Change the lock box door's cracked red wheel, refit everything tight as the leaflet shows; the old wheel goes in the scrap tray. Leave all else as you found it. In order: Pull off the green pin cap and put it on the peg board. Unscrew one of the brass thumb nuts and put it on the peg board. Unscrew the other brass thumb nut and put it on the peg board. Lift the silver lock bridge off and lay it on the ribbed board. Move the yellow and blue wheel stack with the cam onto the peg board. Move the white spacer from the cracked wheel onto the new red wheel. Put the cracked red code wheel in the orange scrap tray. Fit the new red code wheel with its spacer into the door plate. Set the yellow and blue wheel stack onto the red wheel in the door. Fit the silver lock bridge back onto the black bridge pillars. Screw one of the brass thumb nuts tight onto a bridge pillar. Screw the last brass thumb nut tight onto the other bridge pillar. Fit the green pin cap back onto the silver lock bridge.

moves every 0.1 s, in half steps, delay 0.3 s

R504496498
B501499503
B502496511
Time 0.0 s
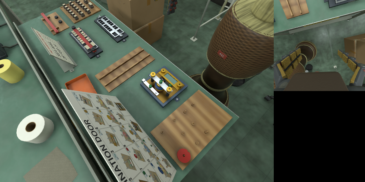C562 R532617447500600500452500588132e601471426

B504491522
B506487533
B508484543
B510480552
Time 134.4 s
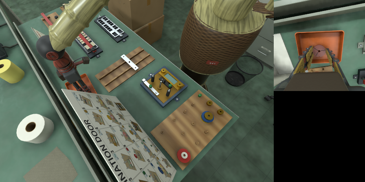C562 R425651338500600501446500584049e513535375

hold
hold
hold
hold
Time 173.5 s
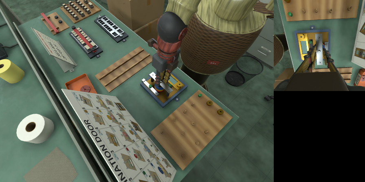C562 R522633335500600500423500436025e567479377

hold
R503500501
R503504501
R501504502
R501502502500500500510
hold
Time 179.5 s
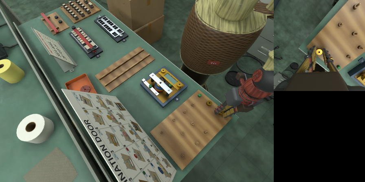C562 R588650303500600500400500508023e598488350

R496474505
R499458503
R498448505
R488436511500504500500
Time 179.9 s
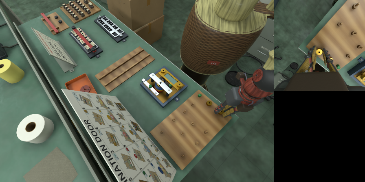C562 R588648303499600501400499509022e598486352

R471432518500508500500
R445438533500510500500
R423450547500510500500
R410464552500510500500
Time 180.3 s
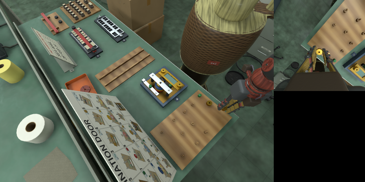C562 R585636305499600500401499512022e598478361

R407474555502510499500
R407484555503510501500
R407488555501512502500
R406490558501512502500
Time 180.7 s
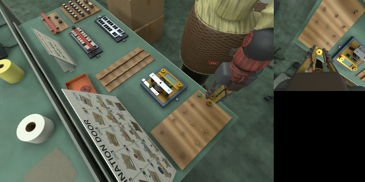C562 R567628315501600500402501519022e591473371

R406488558501510502500
R405488556502510504500
R407490555502512504500
R407494555501512502500
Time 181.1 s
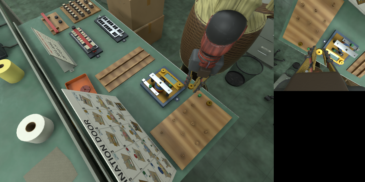C562 R549626325501600500404501526022e584472376

R408498557501510502500
R411506553502510504500
R419516549502510504500
R446524534
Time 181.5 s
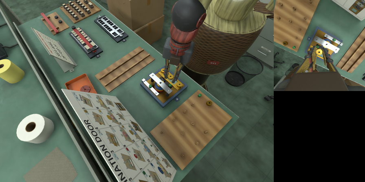C562 R526624339501600500406501535022e573472383

R472528520501502502500
R490520508
R499508503
R503500501
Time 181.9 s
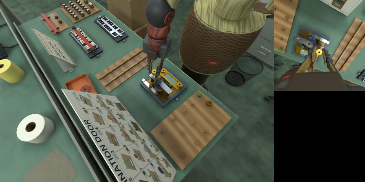C562 R513629346500600501408500539022e564477383

hold
hold
hold
hold
